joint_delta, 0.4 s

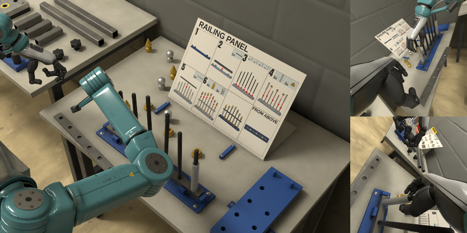R joints 82 14 -70 101 48 -76 14, 538 45 148, 24 -12 -96, 49 87 1, 30, tips 15 25 124, 24 71 125, 6 70 125. L joints 103 77 -90 122 98 -51 12, 457 238 171, -15 -21 -97, -82 58 0, 23, tips 17 -20 107, 16 -74 108, 6 -43 74. Torso joints 216. Base. Camera -44 -760 1117, 51 47 -73, 67 -74 0

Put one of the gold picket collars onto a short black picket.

R524495518501524476498503t500497500i500500500m500501500 L500500500500500500500499t500501500i500500501m500500500 B500500500
